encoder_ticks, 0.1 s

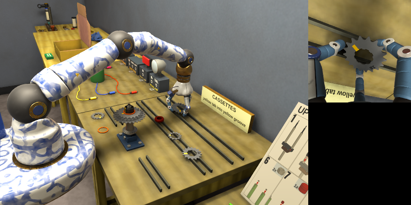R joints -19 65 -12 50 12 66 -73, 672 146 23, 0 0 -100, 15 99 0, 62, tips 0 -40 146, 35 19 145, -33 19 145. Torso joints 579. Base. Camera 75 -716 603, 41 78 -46, 89 -46 2
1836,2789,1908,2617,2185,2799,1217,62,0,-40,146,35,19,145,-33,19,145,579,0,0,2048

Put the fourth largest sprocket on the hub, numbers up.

1837,2774,1908,2616,2183,2814,1218,58,0,-39,145,30,18,144,-32,18,145,579,0,0,2048
